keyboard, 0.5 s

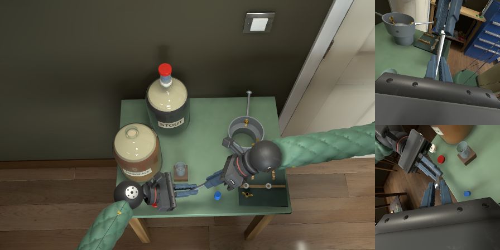R 67 1105 353, -70 70 -13, 31 47 83, 14. L 16 1153 343, 92 34 18, 19 0 -98, 8. Base. Camera 1297, 0 90 44, 100 0 0

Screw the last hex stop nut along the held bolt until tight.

R> a1 k40 e41 l8 x13 L> x8
